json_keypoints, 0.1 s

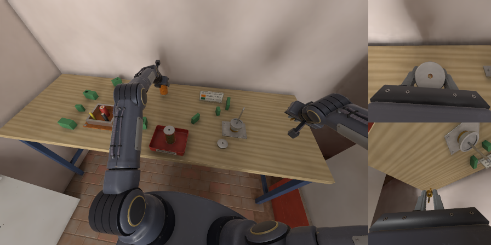R 535 -337 254, 59 -17 -79, 42 90 11, 16. L 799 341 105, 62 -1 -79, -3 -100 0, 58. Base. Camera 47 18 723, 60 14 -79, 23 -97 0
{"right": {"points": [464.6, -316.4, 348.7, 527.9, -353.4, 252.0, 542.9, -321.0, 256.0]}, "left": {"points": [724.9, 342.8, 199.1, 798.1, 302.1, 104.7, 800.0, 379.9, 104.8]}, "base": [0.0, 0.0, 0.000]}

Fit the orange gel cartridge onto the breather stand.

{"right": {"points": [464.2, -316.7, 348.7, 530.9, -346.4, 252.9, 539.2, -328.4, 255.2]}, "left": {"points": [714.7, 317.8, 246.3, 786.1, 277.0, 151.9, 791.1, 348.6, 151.9]}, "base": [-0.2, 0.1, 0.000]}
